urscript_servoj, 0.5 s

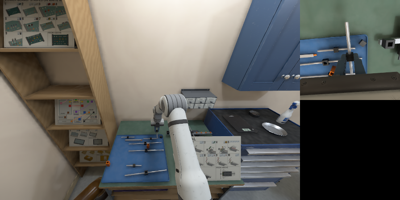R joints -7 48 88 1 44 6, 663 74 913, 0 1 -100, 0 -100 -1, 17. Torso joints 564. Base. Camera 14 148 1619, 86 -2 -51, -2 -100 0
servoj([-0.1197, 0.8351, 1.5327, 0.0092, 0.7735, 0.1125])
rq_move(215)
set_torso([0.564])
set_base([0.000, 0.000, 0.0000])

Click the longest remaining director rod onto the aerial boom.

servoj([0.1234, 0.8436, 1.4856, 0.0019, 0.8130, -0.1244])
rq_move(255)
set_base([0.000, 0.000, 0.0001])
